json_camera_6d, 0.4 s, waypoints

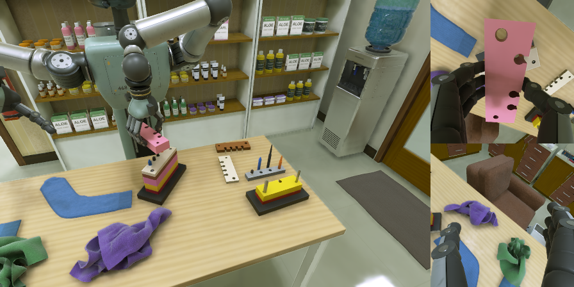R -481 -28 574, 60 77 -21, -50 16 -85, 126, tips 0 -75 145, 23 74 147, 0 74 147, -23 74 147. L -227 -28 811, -1 81 59, 71 -41 57, 47, tips 0 35 145, 23 -30 146, 0 -30 147, -23 -30 147. Base. Camera 1481, 1 -81 -58
{"right": {"position": [-0.481, -0.028, 0.574], "rotation": [0.621, -0.616, -0.484, -0.501, 0.163, -0.850], "gripper": 0.126, "thumb": [0.000, -0.075, 0.145], "index": [0.023, 0.074, 0.147], "middle": [0.000, 0.074, 0.147], "ring": [-0.023, 0.074, 0.147]}, "left": {"position": [-0.227, -0.028, 0.811], "rotation": [-0.699, -0.431, 0.570, 0.715, -0.406, 0.570], "gripper": 0.047, "thumb": [0.000, 0.035, 0.145], "index": [0.023, -0.030, 0.146], "middle": [0.000, -0.030, 0.147], "ring": [-0.023, -0.030, 0.147]}, "base": [0.000, 0.000, 0.000]}

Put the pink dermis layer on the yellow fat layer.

{"right": {"position": [-0.481, -0.028, 0.574], "rotation": [0.622, -0.616, -0.483, -0.501, 0.162, -0.850], "gripper": 0.126, "thumb": [0.000, -0.075, 0.145], "index": [0.023, 0.074, 0.147], "middle": [0.000, 0.074, 0.147], "ring": [-0.023, 0.074, 0.147]}, "left": {"position": [-0.081, 0.002, 0.804], "rotation": [-0.912, -0.245, 0.329, 0.411, -0.536, 0.738], "gripper": 0.032, "thumb": [0.000, 0.017, 0.141], "index": [0.023, -0.020, 0.145], "middle": [0.000, -0.020, 0.145], "ring": [-0.023, -0.019, 0.145]}, "base": [0.000, 0.000, 0.000]}
